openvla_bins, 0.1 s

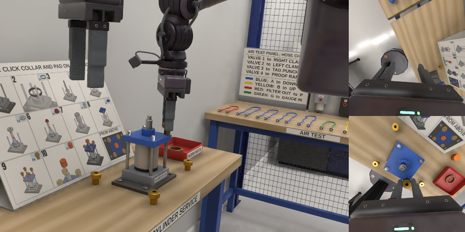R -16 19 908, -8 97 21, -19 -23 96, 24. L -122 -57 521, -8 97 21, -54 -22 81, 62. Base. Camera 358, 8 -97 -21

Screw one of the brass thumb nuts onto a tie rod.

128 128 128 128 131 129 0 128 128 128 128 128 128 143 128 128 128
